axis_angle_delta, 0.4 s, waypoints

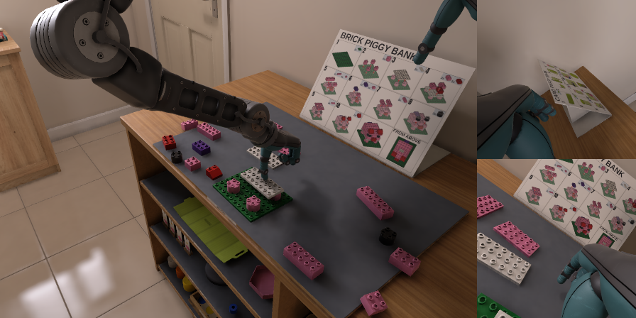R 141 -61 57, 0 6 -100, 3 100 6, 52, tips 15 0 124, 15 91 125, 6 43 74, -10 40 66. L 459 -30 406, 0 0 -100, -100 0 0, 96, tips 15 12 123, 21 -106 124, 4 -106 125, -13 -107 122. Base. Camera 680 -590 614, -66 49 -58, 60 80 -1

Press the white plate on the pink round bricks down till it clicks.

right position: 0.0 -0.2 -1.2; rotation: 0.99 -0.11 0.03 0.9; gripper: 4.8; thumb: 0.0 0.4 0.1; index: 0.0 -0.2 -0.1; middle: 0.0 0.0 -0.1; ring: 0.0 0.0 0.0
left position: 0.0 0.1 0.0
base: 0.0 0.0 0.0
